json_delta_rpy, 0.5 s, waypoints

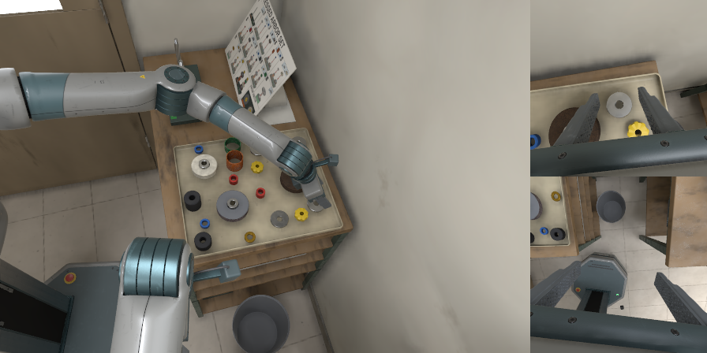R 507 -126 342, 0 0 -100, 0 -100 0, 128. L 878 239 83, 49 8 -87, 17 -99 1, 67. Base. Camera 589 -252 1020, 11 51 -85, 99 -7 8

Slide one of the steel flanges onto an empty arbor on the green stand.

{"right": {"position": {"x": 0.2, "y": 0.0, "z": -0.1}}, "left": {"position": {"x": -1.5, "y": 3.6, "z": -61.9}, "rotation": {"roll": 0.4, "pitch": -0.3, "yaw": 0.0}}}
